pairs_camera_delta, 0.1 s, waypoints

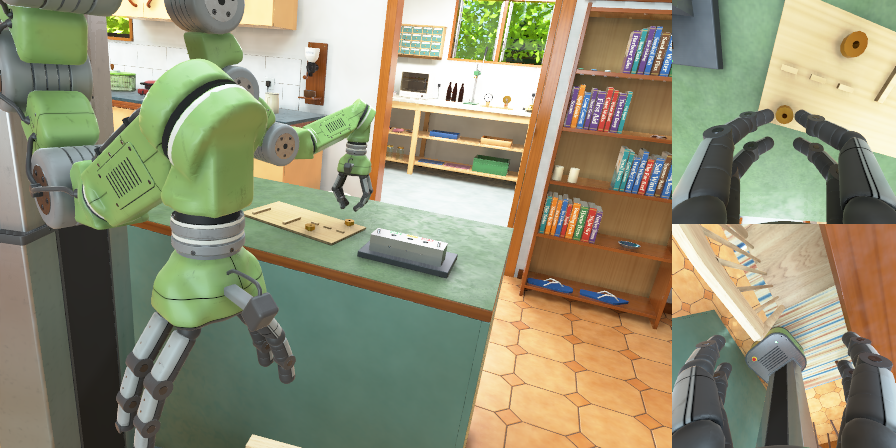R -117 159 448, -6 94 32, -72 18 -67, 126, tips 18 -74 147, 18 74 147, -18 74 147, -18 -74 147. L 45 -58 1377, -8 94 33, -95 -17 27, 22, tips 18 19 146, 18 -19 146, -18 -20 146, -18 19 146. Base. Camera 474, 8 -94 -33

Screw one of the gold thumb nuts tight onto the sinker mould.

R: position x=+0 y=+0 z=+0 rotation rx=+0.0 ry=+0.0 rz=-0.1 | L: position x=-1 y=+26 z=+12 rotation rx=+0.0 ry=+0.2 rz=+0.2 grip=+1 thumb thumb_x=+0 thumb_y=-1 thumb_z=+0 index index_x=+0 index_y=+0 index_z=+0 middle middle_x=+0 middle_y=+0 middle_z=+0 ring ring_x=+0 ring_y=+0 ring_z=+0 | base forward=-1 left=+0 turn_left=+0.0
